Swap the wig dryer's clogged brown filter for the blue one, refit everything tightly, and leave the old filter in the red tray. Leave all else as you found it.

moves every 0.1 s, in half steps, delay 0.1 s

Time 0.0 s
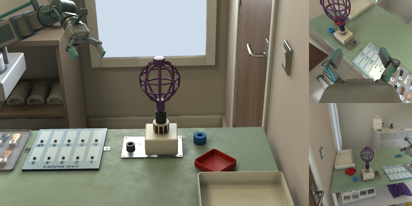C528 R445647625546553428423483438096e400627679

hold
R512494495502502501500
R533484486506506501500
R559472475511510501500
R583462466513514501500
R598454458515516501500
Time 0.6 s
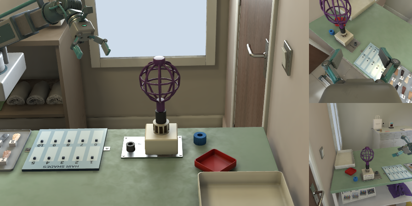C528 R451644623543556429421485441096e405624676

R607450454518518501500
R612448454520518502500
R612450454521520500500
R612450454519520499500
R610452453519520499500
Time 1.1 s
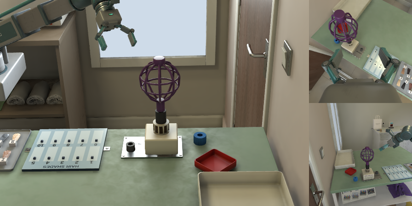C528 R474634613533566432414492450096e433609665

R612456454519518499500
R612460454517518498500
R601470457515516497500
R585484465513514498500
R556494476510510499500
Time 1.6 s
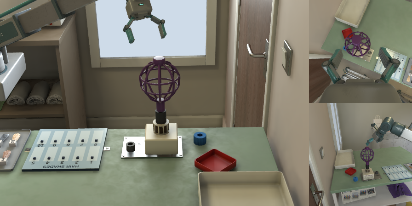C528 R497626603525574437408498462096e461595652

R530500487
hold
R503500499
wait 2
R500512488500498500460
R502524476
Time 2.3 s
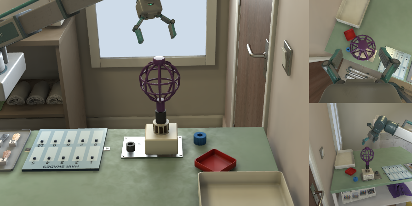C528 R502625601523576439406500465096e470592647

R502542462
R503550461
R502552471
R502546483
R499530493
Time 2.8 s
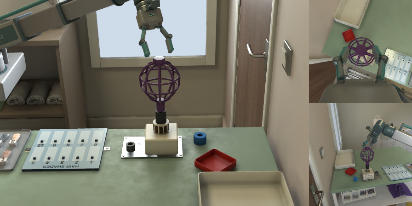C528 R503633595523576439407500464058e470599642

R499516497
hold
R500500500500500500460
R500500500500500500460
R500500500500500500460
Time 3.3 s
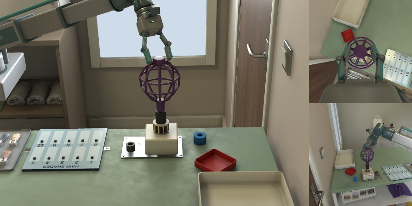C528 R503637594523576439407500464056e470603641

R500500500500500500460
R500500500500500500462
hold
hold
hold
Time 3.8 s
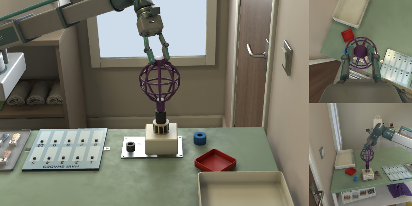C528 R503637594523576439407500464036e470603641

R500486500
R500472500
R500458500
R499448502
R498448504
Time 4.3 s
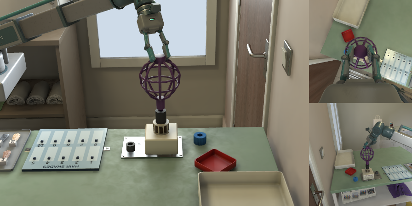C528 R503634593523576439407500464036e470601640

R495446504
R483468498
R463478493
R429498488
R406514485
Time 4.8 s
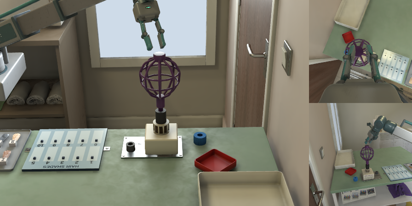C528 R499625593523576439407500464024e468593640

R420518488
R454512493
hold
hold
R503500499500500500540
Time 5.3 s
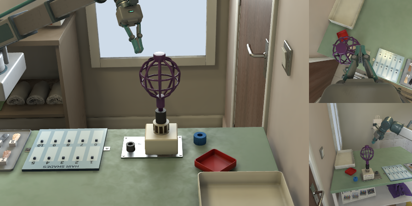C528 R487628591524576439407500464000e455595639

R519496503500500500540
R537492507500500500540
R552488508500500500540
R560488508500500500539
R560492508
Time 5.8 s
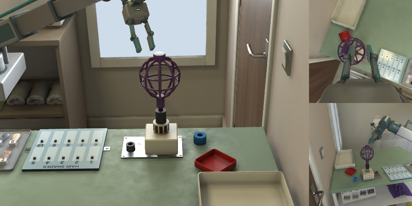C528 R493626592524576439407500464038e460594639

R555500507
R542516507
R527532505
R512542502
R504542500
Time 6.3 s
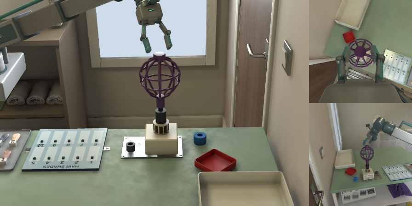C528 R503629594523576439407500464056e470595640

R500530500
hold
hold
R500502500500500500460
R500500500500500500460
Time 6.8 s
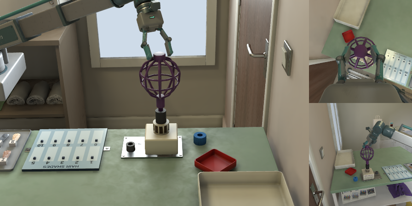C528 R503634594524576439407500464056e470600641

R500500500500500500460
R500500500500500500460
R500500500500500500462
hold
hold
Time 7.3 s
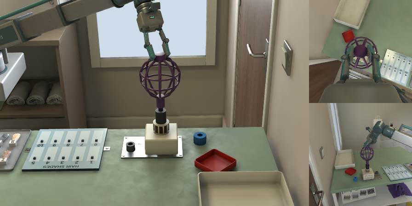C528 R503634594524576439407500464037e470600641

hold
R500486500
R500472500
R500458500
R496446500
R485452499
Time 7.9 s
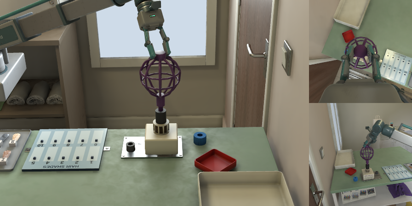C528 R503631593523576439407500464036e470597640

R471470495
R439488491
R408508488
R390532485
R389556482
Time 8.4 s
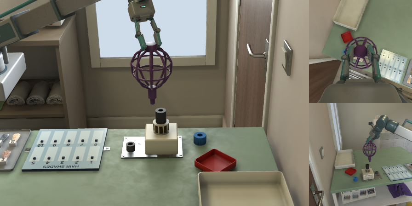C528 R494625592524576439407500464036e462592639

R410584485
R440608490
R468620496
R487618499
R496600500
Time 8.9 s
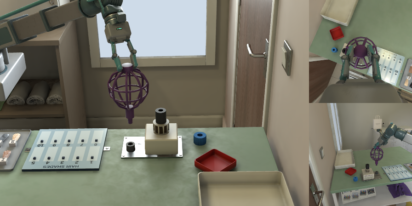C528 R477643590524575439407500464036e445609638

R500576500
R500544500
R499520502
hold
hold
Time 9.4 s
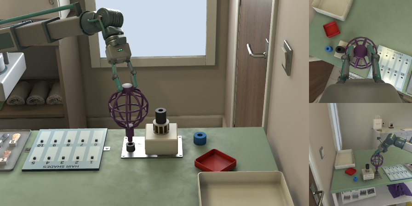C528 R477658589524576439407500464036e444622639

R500500500
hold
R500504500
R500514500
R501524498
R501530498
R500534500
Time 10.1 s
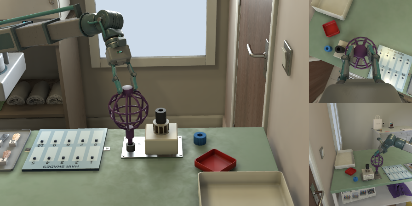C528 R477660589524576439407500464036e444624639

R500534500
R499528502
hold
hold
hold
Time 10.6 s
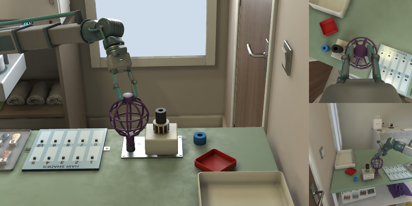C528 R477666589524576439407500464036e444630639

hold
R500500500500500500514
hold
hold
hold
hold
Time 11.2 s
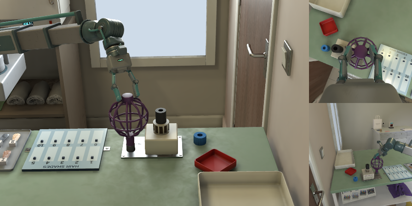C528 R477667589524575439407500464051e444630639

hold
R500490500502502501493
R502468501502504501500
R504456500504512502500
R509460500508524502500
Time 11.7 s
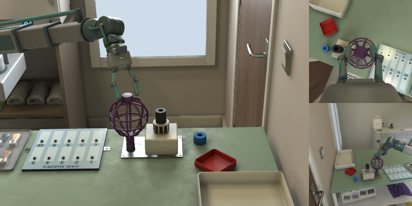C528 R477664590522576439406500466048e444628639

R513476501511536504500
R518488501514544503500
R519492503514546503500
R520492504513548501500
R521494503513548501500
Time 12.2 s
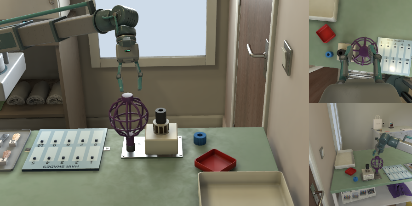C528 R480659590504582442400500492044e456620637

R523496504514548499500
R523498504514546499500
R523498504515546497500
R523500504515546497500
R523500504514546496500
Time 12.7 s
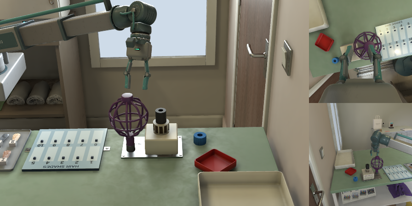C528 R485658591487587453404501527044e471616631

R522502505515546494500
R522502505513548493500
R523504504514548492500
R525504505514546492500
R525506505512546491500
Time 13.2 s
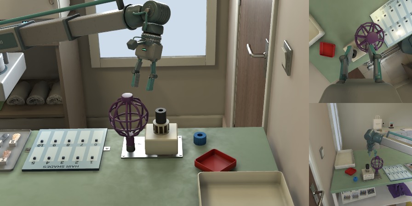C528 R490659592478592468419501559044e482614624

R525506505512546491500
R523508504510546490500
R523508504508546489500
R523510504508546489500
R523510504509546487500
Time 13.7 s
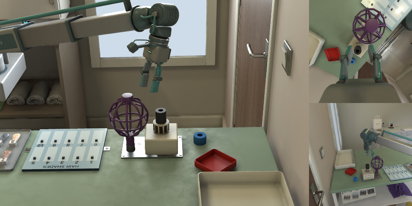C528 R495660592477596483443500582044e488613616

R523512504508548486500
R521514503506548485500
R519514503505546487500
R519516503503546486500
R517518502503546486500
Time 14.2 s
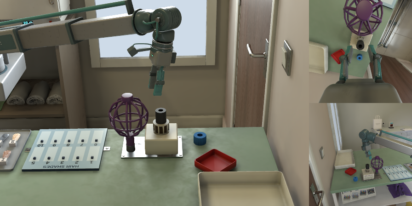C528 R499663593483598495475500597043e490614610

R515520501501546485500
R512522502501546485500
R511522501500546484500
R508524502499548486500
R506524501499548486500
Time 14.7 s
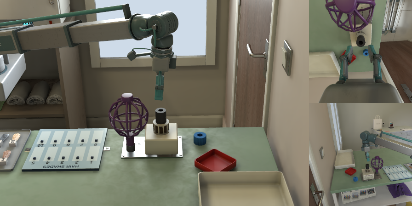C528 R502668594493600500509500600044e487617608

R504542500498540487500
R503570499
R501586498500512496500
R500584500
R500562500
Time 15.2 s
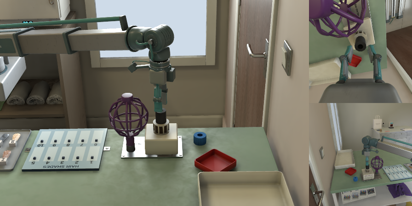C528 R503680594500600500531500595044e484626608

hold
hold
hold
hold
R500500500500500500460
R500500500500500500460
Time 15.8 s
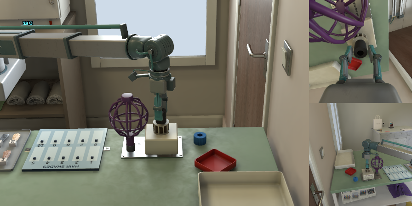C528 R503686594500600501531499595044e483633608

R500500500500500500460
R500500500500500500462
hold
hold
R500500500500492500500
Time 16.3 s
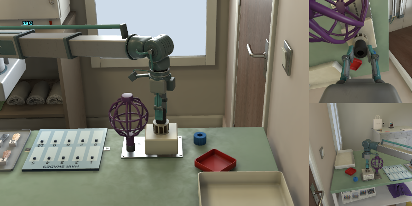C528 R503686594500600501531499595034e483633608

R500500500500452500500
R500500500500408500500
R500500500498374499500
R500500500498362499500
R500500500498358499500
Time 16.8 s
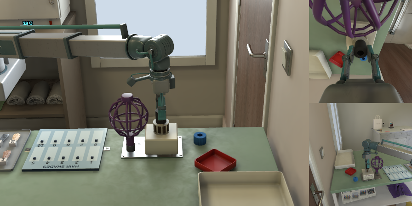C528 R503686594500600500480500598034e483633608

R500500500498358499500
R501500498498358499500
R501500498498358499500
R501500498500356500500
R501500498501356498500
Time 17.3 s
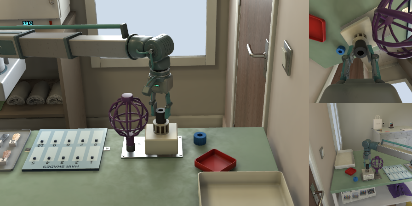C528 R503686594500600500405499532034e484633608

R501500498501356498500
R501500498501364498500
R501500498501396498500
R501500498501434498510
R503500499501468498508
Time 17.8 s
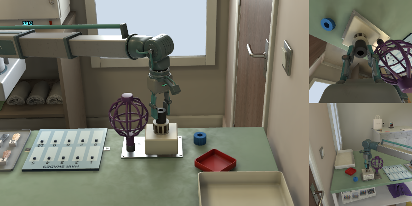C528 R503686594499600500418500443034e483633609

hold
hold
R500500500500508500500
R498500499500546500500
R500500500500590500500
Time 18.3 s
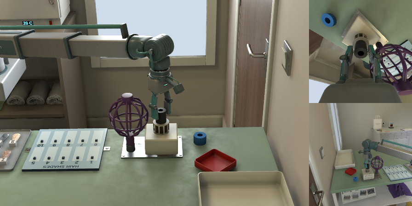C528 R503686594500600500422500438042e484633608

R500500500500622500500
R500500500500634500500
R500500500500638500500
R500500500500638500500
R500500500500640500500
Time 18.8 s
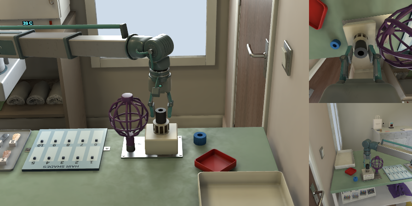C528 R503686594500600500402500521042e483633608

R500500500500640500500
R500500500500640500500
R500500500500638500500
R500500500500638500500
R500500500500640500500
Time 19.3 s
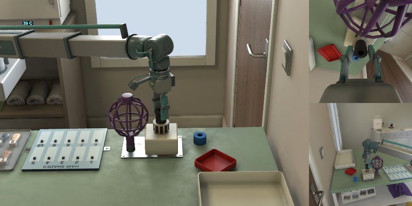C528 R503686594500600500467500594042e483633609

R500500500502640501500
R500500500502640501500
R500500500500640500500
R500500500500640500500
R500500500500640500500
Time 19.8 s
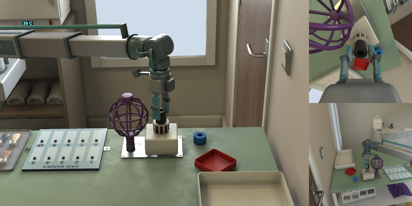C528 R503686594500600500564500577042e483633608

R500500500500638500500
R500500500500638500500
R500500500500640500500
R500500500500640500500
R500500500500640500500
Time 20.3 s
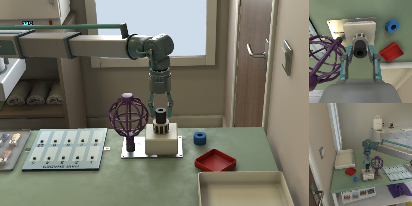C528 R503686594500600500599500485042e483633609

R500500500500640500500
R500500500500640500500
R500500500500638500500
R500500500500638500500
R500500500500640500500
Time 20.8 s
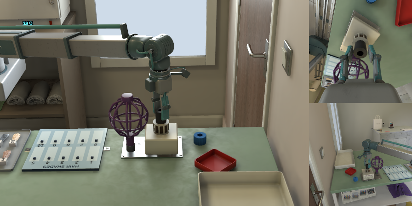C528 R503686594500600500539500408042e484633608

R500500500500632500500
R500500500500594500500
R500500500500550500500
hold
R500500500500504500460
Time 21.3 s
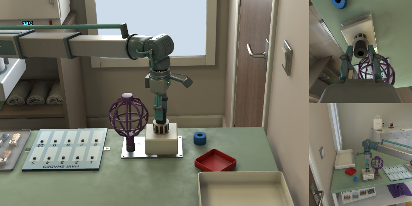C528 R503686594500600500469500405042e484633608

R500500500500500500460
R500500500500500500460
R500500500500500500461
hold
hold
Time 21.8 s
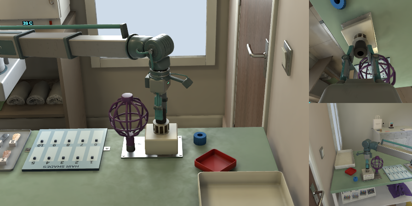C528 R503686594500600500468500405034e484633608

hold
hold
R500502500500454500500
R500500500500410500500
R500500500500376500500
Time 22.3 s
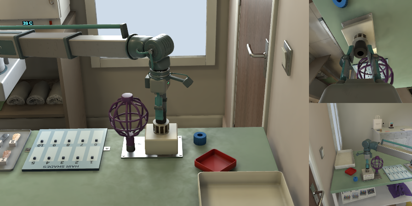C528 R503686594500600500481500402034e484633608

R500500500500366500500
R500500500500362500500
R500500500500360500500
R500500500500360500500
R501500498500362500500
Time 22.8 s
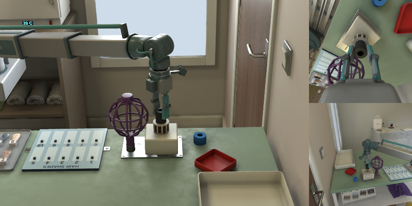C528 R503686594500600500571500430034e484633609

R501500498500362500500
R501500498500362500500
R501500498500360500500
R501500498500360500500
R501500498500360500500
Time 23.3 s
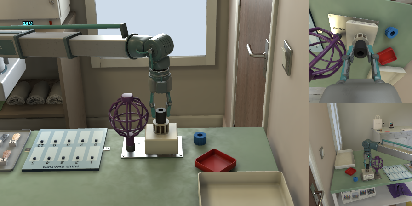C528 R503686594500600500597500524034e483633609

R501500498500362500500
R503500499500362500500
R503500499500360500500
R503500499500360500500
R503500499500360500500
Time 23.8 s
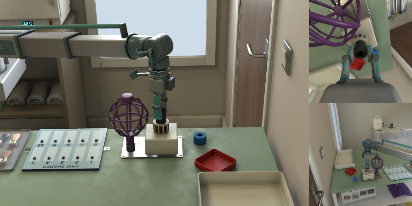C528 R503685594500600500530500595034e483633609

R503500499500362500500
R503500499500362500500
R503500499500360500500
R503500499500360500500
R503500499500360500500
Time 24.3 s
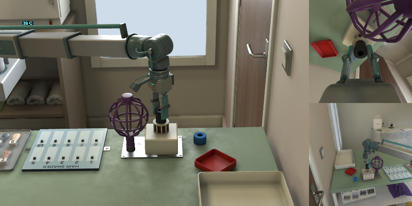C528 R503685594500600500435500576034e483633608

R502500501500362500500
R502500501500362500500
R502500501500360500500
R502500501500360500500
R502500501500366500500
